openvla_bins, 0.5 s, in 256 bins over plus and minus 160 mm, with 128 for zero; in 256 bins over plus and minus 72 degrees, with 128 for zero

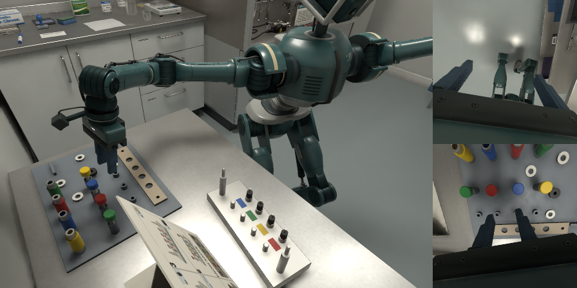R -270 48 657, -14 84 52, -74 -44 51, 38. L 634 -162 723, -3 77 63, -94 20 -28, 110. Base. Camera 606, 3 -77 -63

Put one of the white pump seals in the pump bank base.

52 157 156 125 127 132 87 128 128 128 128 128 128 255 128 128 128
